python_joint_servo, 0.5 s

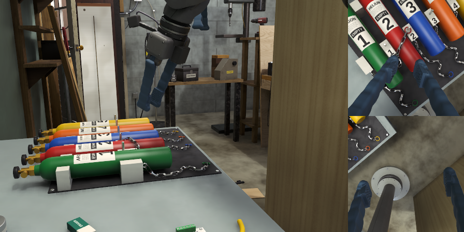R joints 134 -11 115 98 21 88 104, 440 -501 1142, 0 0 -100, -35 -94 0, 124. L joints 98 0 -108 71 -106 64 -162, 631 -145 958, 30 -27 -91, -61 -79 3, 27. Camera 655 577 1089, -11 -97 -23, -99 11 -2
right.servo_j([2.343, -0.189, 2.004, 1.704, 0.369, 1.541, 1.812])
right.gripper.move(0.124)
left.servo_j([1.712, 0.003, -1.883, 1.235, -1.850, 1.119, -2.823])
left.gripper.move(0.027)

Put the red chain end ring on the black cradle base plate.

right.servo_j([2.344, -0.188, 2.004, 1.703, 0.368, 1.543, 1.811])
left.servo_j([1.525, -0.069, -1.875, 1.013, -1.916, 0.842, -2.927])
